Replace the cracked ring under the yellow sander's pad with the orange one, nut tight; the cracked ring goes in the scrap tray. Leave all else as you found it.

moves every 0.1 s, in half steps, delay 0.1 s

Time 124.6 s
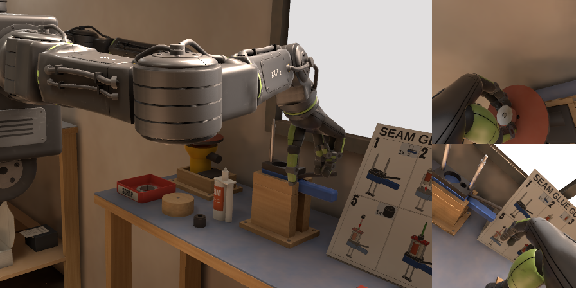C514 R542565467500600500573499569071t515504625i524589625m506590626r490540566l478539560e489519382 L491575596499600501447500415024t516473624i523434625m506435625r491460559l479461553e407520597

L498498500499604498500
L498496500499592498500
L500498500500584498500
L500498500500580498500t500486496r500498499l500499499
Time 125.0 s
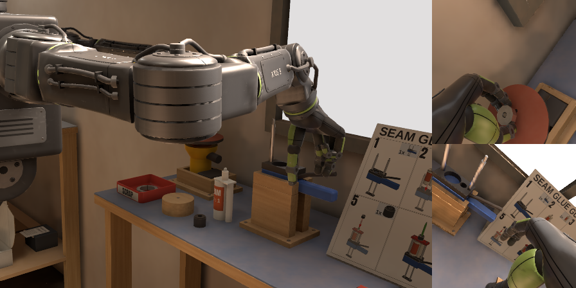C514 R542565468500600500573500569071t515504625i524589625m506590626r490540566l478539560e489519382 L491575596499600501404499474024t516473624i524434625m506434625r490460557l479460552e393521603

L498498500500576500500
L498498500500576500500
L500498500500578500500
L500498500500582500500e549530477
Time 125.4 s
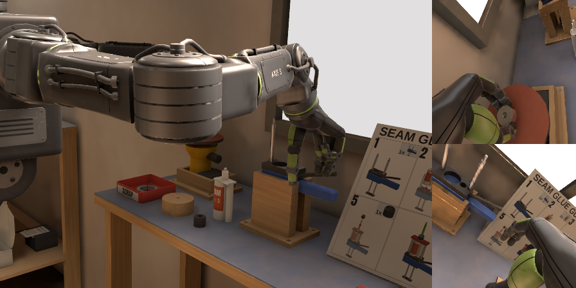C514 R542565467500600500573500569071t515504625i524589625m506590626r490540566l478539560e488519382 L491575596500600500405500531024t516473624i524434625m506435625r490458556l478459551e393525603

L498498500500572498500t500491498i499503499m500503499l500499500
L498498500500540500500t499498500i500501500m500501500l500499500
L498498500500514500500t499502500i500498500m500498500l500501500
L496498499500502500500t499503500i500496500m500496500l500501500
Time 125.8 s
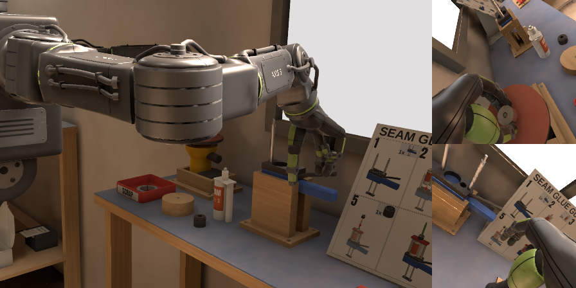C514 R542565467500600500573500569071t515504625i524589625m506590626r490540566l478539560e488519382 L492575596501600500425501566025t516474625i524434625m506435625r490458556l478458551e402529599

L496498499500484500500t499506500i500492500m500491500r500501501l500501501
L496498499501450502500t499506500r500501504l501502503
L496498501502424500500i500496500l501501505
L496496501500418498500t500501500r500501507
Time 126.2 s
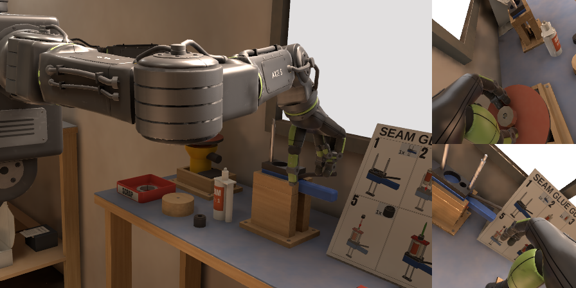C514 R542565467500600500573500569071t515504625i524589625m506590626r490540566l478539560e488519382 L492575596500600501411499546039t515480625i524426626m506427625r490459559l478461553e399529601

L496498499499422498500l500500502
L498498500498422500500r500501505l500500503e489498504
L498498500498420500500r500500502
L498500500498416500500l500500503
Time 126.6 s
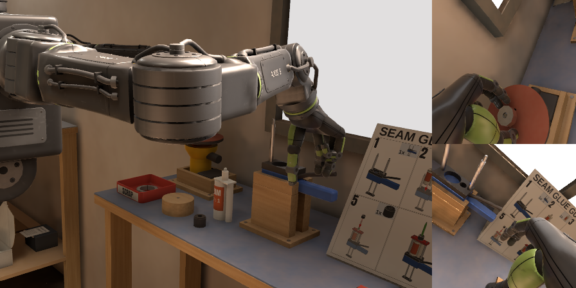C514 R542565467500600500573499569071t515504625i524589625m506590626r490540566l478539560e488519382 L491575596500600500401500488040t515481625i524426625m506426625r490460565l478461557e392526604

L498498500500410500500r500500501
L498498500500402500500l501500501
L498498500500394500500l501500501e573500468
L498498500500390500500
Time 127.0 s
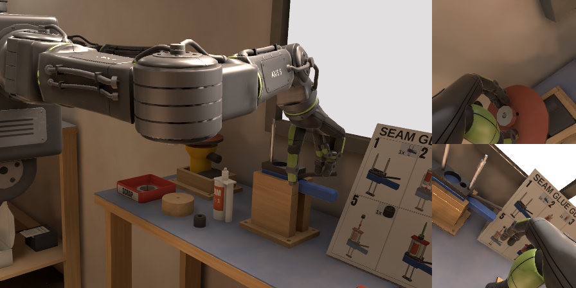C514 R542565467500600500573500569071t515504625i524589625m506590626r490540566l478539560e488519382 L491575596500600500432500427040t515481625i524426625m506426625r490460566l479461559e398527601

L498498500502390500500e591500448
L498500500500390502500
L496498501500390502500t500494500i500511500m500511500e589500431
L494502499497390503500e586478424
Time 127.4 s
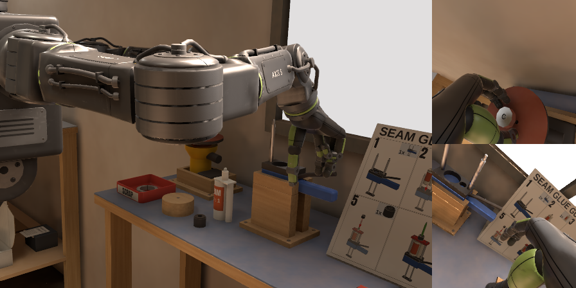C514 R542565467500600500573500569071t515504625i524589625m506590626r490540566l478539560e488519382 L492575596501600500508500400039t515481625i524426625m506426625r490460566l479461560e416527591

L494498499500410502500i500506500m500505500e570466432
L496494499502454500500t500495500i500503500m500501500
L497496497500488500500t500495500i500501500m500500499
Lt500499500m500503499
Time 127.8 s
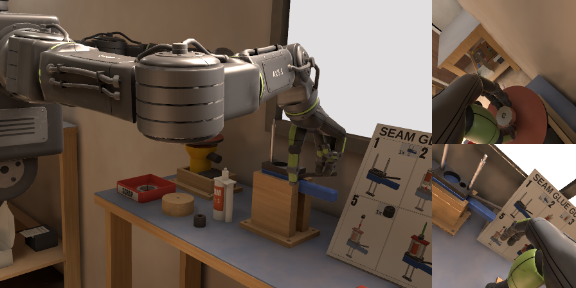C514 R542565467500600500573500569071t515504625i524589625m506590626r490540566l478539560e488519382 L492575596500600501556501417026t515474625i524434626m506432626r490460566l479461560e430523579

L494498499t500495498i499504498m500505498r500500499l500500499
Lt500490497i499507498m500508498r500500497l500500497
Lt501486496i498508498m500508497
Lr500500497
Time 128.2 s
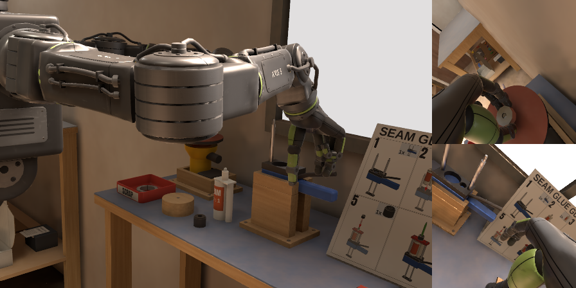C514 R542565467500600500573500569071t515504625i524589625m506590626r490540566l478539560e488519382 L492575596499600500556500417024t515473624i524435625m507433626r490460565l479461558e430523579

L498498500500520500500m499508497r500500497l501499498
L498498500500564500500i499508498r500500497l501499498
L498498501500596500500t500487497r500500497l501499498e433486566
L496498501500606500500r500500497l500500498
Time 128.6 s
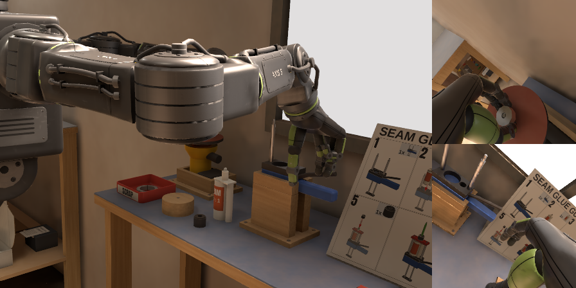C514 R542565467500600500573500569071t515504625i524589625m506590626r490540566l478539560e488519382 L492575596499600501527501404023t516473624i524436626m506434625r490460561l479460555e425523584

L496498501500608500500
L498498501498608500500t499486496i499507498r500499497l500500498e415490556
L498498501498608500500
L496498501500608500500
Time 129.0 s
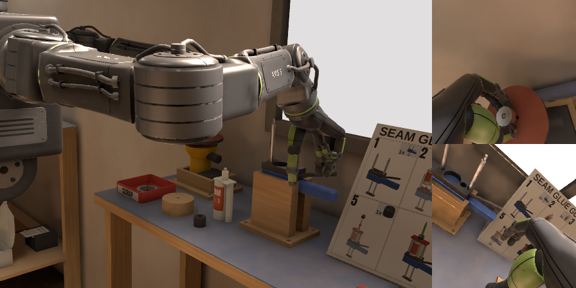C514 R542565467500600500573500569071t515504625i524589625m506590626r490540566l478539560e488519382 L492575595499600500448500415022t516473624i524436625m506434625r490460558l479460553e408520597

L498498501500604500500r499499499l500499499e434500527
L497498503500590498500e457490518
L497498503499580498500
L497496503498576500500t498487496r500499499l500499499
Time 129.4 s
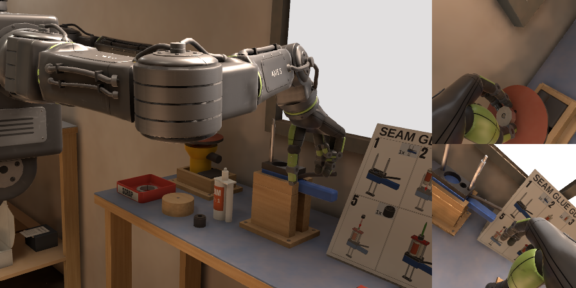C514 R542565467500600500573500569071t515504625i524589625m506590626r490540566l478539560e488519382 L491575595499600501404500472022t516473624i524436625m506434625r490459557l478459552e394519603

L499498504500572500500
L499498506500572498500
L499496506498574500500
L499496504498578500500e546544480
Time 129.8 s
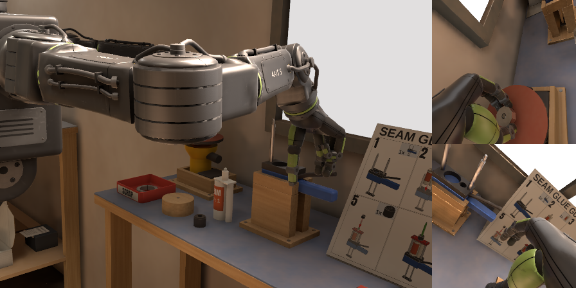C514 R542565467500600500573499569071t515504625i524589625m506590626r490540566l478539560e488519382 L491575595500600501404500528023t516473624i524437625m506434625r490458556l478458551e393522603

L500498502498576500500t499489498i499505499m500505499r500499500e558550471
L498498501498550500500t500496499i500502499m500501499
L498498501500520500500t500501500i500499500m500499500r500501500
Lt500503500i500497500m500496500r500501500
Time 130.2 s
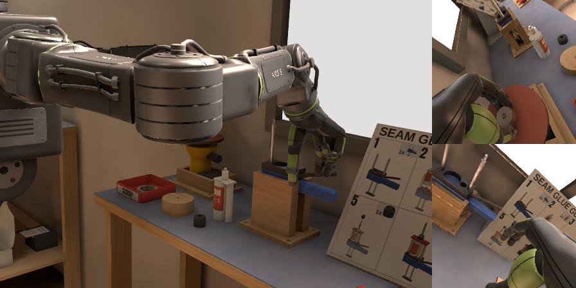C514 R542565467500600500573500569071t515504625i524589625m506590626r490540566l478539560e488519382 L491575596501600500425500566024t517474624i524436625m506434625r490457556l478458551e402530599

L498498501500492502500t499505500i500495500m500495500
L498498501498460501500t498507500i499489500m500493500r500500503l500502504
L498500501498428500500t499505500i499491500r500501504l500501503
L496498501500418498500t499502500i499495500r500501508l501502506
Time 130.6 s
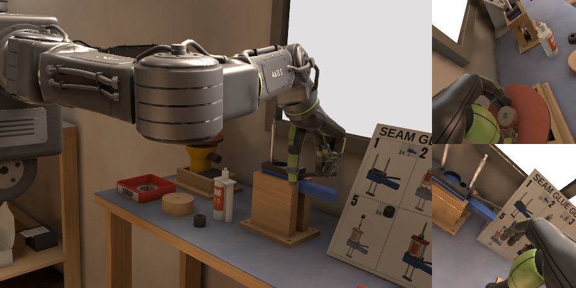C514 R542565467500600500573500569071t515504625i524589625m506590626r490540566l478539560e488519382 L492575596500600500414500551037t516480624i524428626m506428625r490459558l478459553e400530600

L496496499500420498500m501499500l500500503
L497496497498422500500i500501500l500500503
L499498498498420500500r500500502l500500502e500498500
L500500500500418500500r500500502
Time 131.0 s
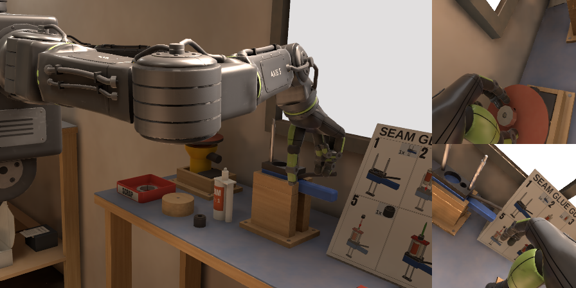C514 R542565467500600500573499569071t515504625i524589625m506590626r490540566l478539560e488519382 L491575596500600501400500493040t515481624i523425626m506426625r490460565l478460557e392527604

L500498500500414500500
L498498500500404500500l501500501
L498498500500394500500e566498473
L498498500500390500500l500501501
